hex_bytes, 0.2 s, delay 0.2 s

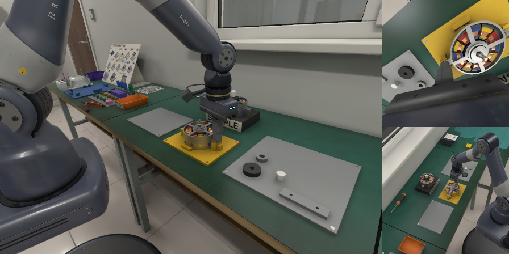R 63 290 502, 0 100 0, -53 0 85, 0. Base. Camera 343, -2 45 89, 100 6 0

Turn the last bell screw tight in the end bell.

828808801804801D76FFF800800800
